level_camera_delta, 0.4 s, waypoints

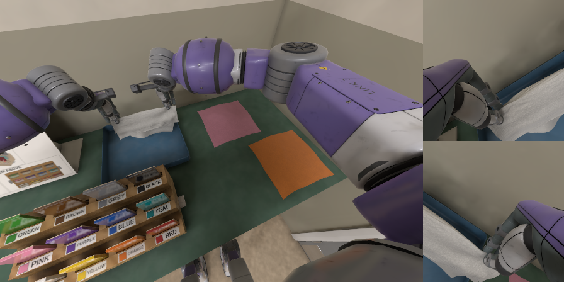R -177 377 443, 0 100 2, -40 -2 91, 0, tips 15 36 123, 22 49 125, 4 47 125, -12 47 122. L -351 377 366, 0 100 1, 40 0 -91, 0, tips 14 -37 126, 21 -53 126, 4 -51 126, -12 -47 122. Base. Head -15 55. Camera 541, 0 82 57, 100 0 0

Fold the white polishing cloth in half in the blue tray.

R506516508500501500501t501511496i498492497m501497499r500500500 L504516510500500500500t502480493i499511496m501507497r500500500 B499500500 E501500
